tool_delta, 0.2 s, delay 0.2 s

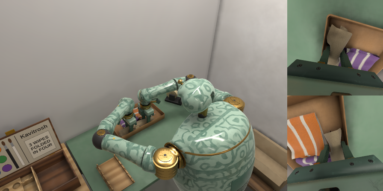R -23 1059 1034, -1 100 -1, 58 0 -81, 39. L -126 1060 961, 1 100 1, -58 0 81, 32. Base. Camera 1087, -2 64 77, 100 4 0

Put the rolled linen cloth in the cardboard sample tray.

R501499480500500500506 L500501481500500500513 B500500500
